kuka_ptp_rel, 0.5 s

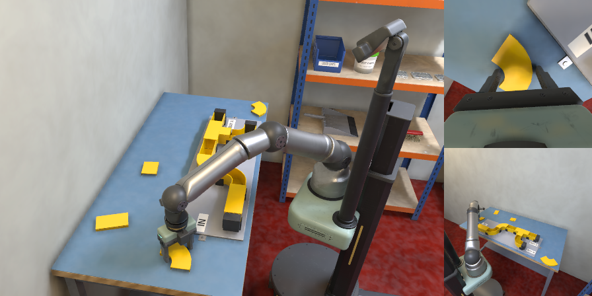R joints -59 55 9 54 -8 71 -90, 348 612 15, 0 0 -100, -40 -92 0, 77. Torso joints 398. Base. Camera -139 1255 980, 39 -72 -58, -87 -49 3

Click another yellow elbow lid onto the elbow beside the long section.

PTP_REL {A1 0.01, A2 -0.05, A3 0.04, A4 -0.19, A5 0.02, A6 0.42, A7 0.00}
GRIP(50.8)
